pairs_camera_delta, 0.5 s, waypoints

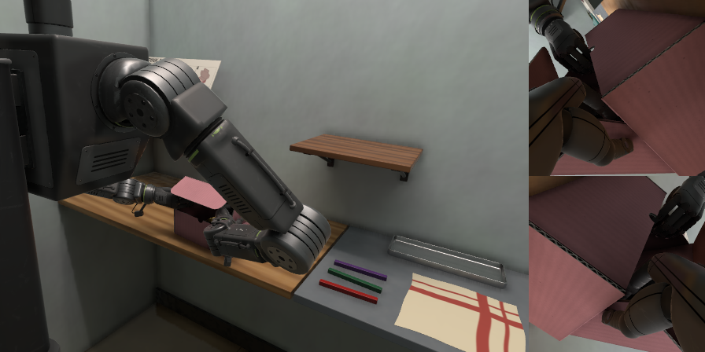R -75 130 1008, 61 -6 79, -78 -23 58, 0, tips 13 34 104, 16 45 105, 3 45 105, -11 44 102, -25 42 92. L -248 80 1124, 69 -3 72, -71 -25 66, 4, tips 12 -30 104, 17 -48 105, 2 -45 105, -10 -45 102, -24 -45 92. Base. Camera 528, 7 -95 -29

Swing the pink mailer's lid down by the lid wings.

R: position x=+1 y=+1 z=+0 rotation rx=+0.1 ry=-0.1 rz=+0.2 thumb thumb_x=+3 thumb_y=+21 thumb_z=-10 index index_x=+0 index_y=-11 index_z=-5 middle middle_x=+1 middle_y=-2 middle_z=-1 ring ring_x=+1 ring_y=-3 ring_z=-1 little little_x=+1 little_y=-1 little_z=+0 | L: position x=-39 y=+6 z=-33 rotation rx=+0.0 ry=+0.0 rz=-0.1 grip=+50 thumb thumb_x=+1 thumb_y=+26 thumb_z=+0 index index_x=+0 index_y=-28 index_z=+0 middle middle_x=+1 middle_y=-27 middle_z=+0 ring ring_x=+0 ring_y=-26 ring_z=+0 little little_x=+1 little_y=-32 little_z=-1 | base forward=+0 left=+0 turn_left=+0.0
